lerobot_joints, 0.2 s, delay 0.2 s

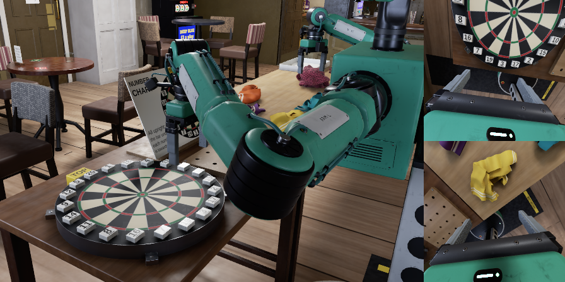R joints 103 91 -78 122 -76 111 -118, 392 -478 252, -1 0 -100, -48 -88 0, 110. L joints 74 89 -55 130 102 -104 43, 385 425 210, 1 0 -100, 1 -100 0, 110. Torso joints 572. Base. Camera -65 1085 545, 47 -80 -37, -86 -52 2
{"right_j1.pos": 103.3, "right_j2.pos": 90.8, "right_j3.pos": -77.6, "right_j4.pos": 121.6, "right_j5.pos": -76.1, "right_j6.pos": 111.4, "right_j7.pos": -117.9, "right_grip.pos": 100, "left_j1.pos": 74.3, "left_j2.pos": 89.5, "left_j3.pos": -54.5, "left_j4.pos": 130.1, "left_j5.pos": 102.3, "left_j6.pos": -104.3, "left_j7.pos": 42.5, "left_grip.pos": 100, "t1.pos": 572.2, "forward.pos": 0.0, "left.pos": 0.0, "turn_left.pos": 0.0}

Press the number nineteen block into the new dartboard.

{"right_j1.pos": 103.1, "right_j2.pos": 91.0, "right_j3.pos": -77.8, "right_j4.pos": 121.9, "right_j5.pos": -76.3, "right_j6.pos": 111.1, "right_j7.pos": -118.0, "right_grip.pos": 100, "left_j1.pos": 82.2, "left_j2.pos": 79.2, "left_j3.pos": -50.9, "left_j4.pos": 127.9, "left_j5.pos": 108.5, "left_j6.pos": -115.1, "left_j7.pos": 52.7, "left_grip.pos": 100, "t1.pos": 575.3, "forward.pos": 0.0, "left.pos": 0.1, "turn_left.pos": 0.0}
